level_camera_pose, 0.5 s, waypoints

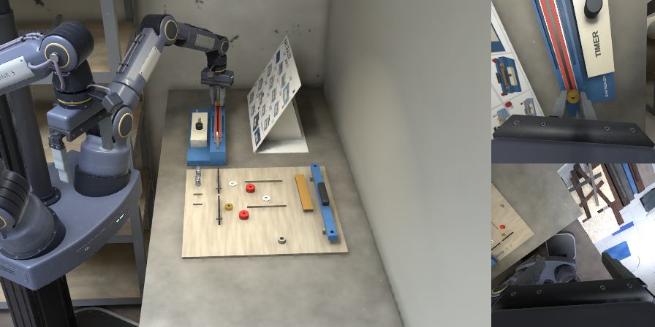R -292 617 919, 0 100 0, -45 0 -89, 110. L -98 1048 1945, 0 100 0, -96 0 30, 24. Base. Camera 1138, 0 56 83, 100 0 0
R427654480500600500455500411110 L475762736500600500404500530024 B500500500

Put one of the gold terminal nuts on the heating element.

L475762736500600500410500544039
